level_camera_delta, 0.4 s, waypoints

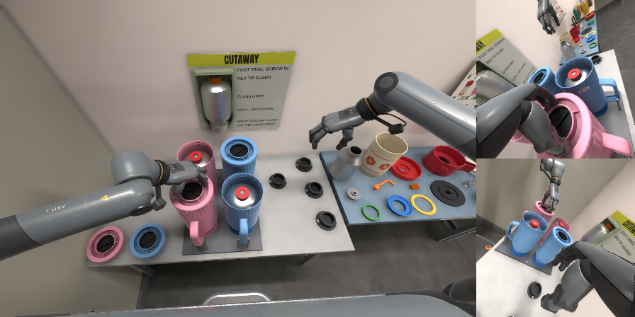R 287 491 434, 0 100 0, -99 0 15, 60, tips 17 8 124, 27 85 125, 6 85 125, -13 40 67. L -145 556 306, -1 100 0, -73 -1 -68, 70, tips 17 -3 124, 28 -90 125, 6 -90 125, -13 -41 67. Base. Camera 869, 0 79 61, 100 0 0

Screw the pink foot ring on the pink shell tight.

R500500501500500500501t500500500i500500500m500500500r500500500 L498501502499583500506t500504499i500498499m500497500r500500500 B500500500
